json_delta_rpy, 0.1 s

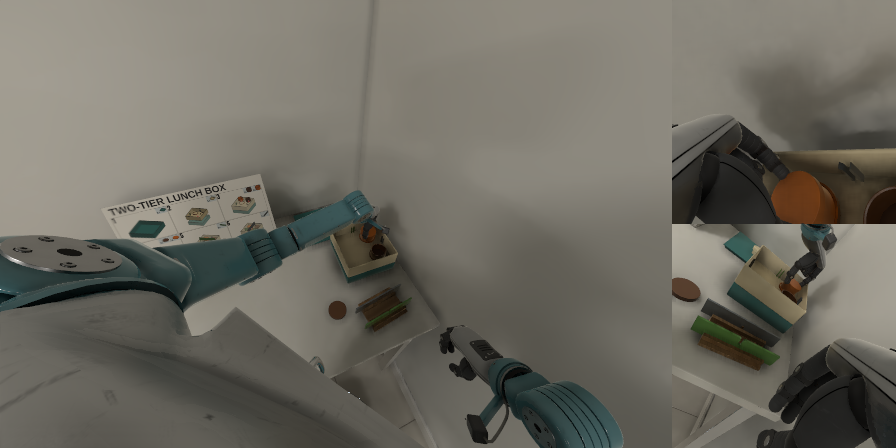R 330 -109 895, 0 0 -100, 79 61 0, 18, tips 15 30 124, 21 63 125, 4 63 125. L 603 216 844, 1 -1 -100, -99 -12 -1, 32, tips 15 -14 124, 15 -78 126, 6 -45 63. Base. Head 32 48. Camera 109 42 1443, 56 36 -75, 53 -85 0

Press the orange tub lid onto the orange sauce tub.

{"left": {"position": {"x": 0.1, "y": 0.3, "z": -0.5}, "grip": 0.18}}
